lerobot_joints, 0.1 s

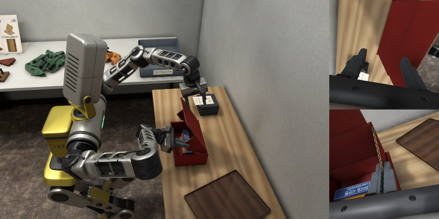R joints 116 21 -119 128 -144 86 123, 482 -67 145, 91 -3 -42, -6 -100 -5, 2. L joints 128 9 -106 59 -63 92 -37, 532 46 293, 22 -1 -98, -97 -9 -22, 64. Torso joints 237. Base. Camera 328 -752 993, 6 74 -67, 100 -7 1
{"right_j1.pos": 116.4, "right_j2.pos": 21.4, "right_j3.pos": -118.8, "right_j4.pos": 128.0, "right_j5.pos": -144.0, "right_j6.pos": 86.2, "right_j7.pos": 123.2, "right_grip.pos": 2, "left_j1.pos": 127.6, "left_j2.pos": 8.6, "left_j3.pos": -106.3, "left_j4.pos": 59.0, "left_j5.pos": -62.5, "left_j6.pos": 92.4, "left_j7.pos": -37.1, "left_grip.pos": 59, "t1.pos": 237.4, "forward.pos": 0.0, "left.pos": 0.0, "turn_left.pos": 0.0}

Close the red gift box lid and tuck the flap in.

{"right_j1.pos": 116.4, "right_j2.pos": 21.4, "right_j3.pos": -118.7, "right_j4.pos": 127.8, "right_j5.pos": -143.6, "right_j6.pos": 86.0, "right_j7.pos": 123.1, "right_grip.pos": 0, "left_j1.pos": 127.9, "left_j2.pos": 6.4, "left_j3.pos": -105.6, "left_j4.pos": 61.5, "left_j5.pos": -62.1, "left_j6.pos": 92.3, "left_j7.pos": -35.4, "left_grip.pos": 59, "t1.pos": 237.2, "forward.pos": 0.1, "left.pos": 0.0, "turn_left.pos": 0.0}
